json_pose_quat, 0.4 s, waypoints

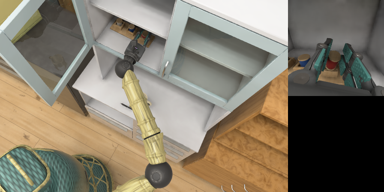R 676 538 526, 66 75 -7, 71 -65 -26, 28. Camera 414 -135 1490, 15 34 -93, 95 -30 5
{"arm": {"position": [0.676, 0.538, 0.526], "rotation": [0.360, -0.700, -0.209, -0.580], "gripper": 0.028}}

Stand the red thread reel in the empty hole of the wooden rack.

{"arm": {"position": [0.677, 0.548, 0.524], "rotation": [0.296, -0.732, -0.260, -0.556], "gripper": 0.000}}
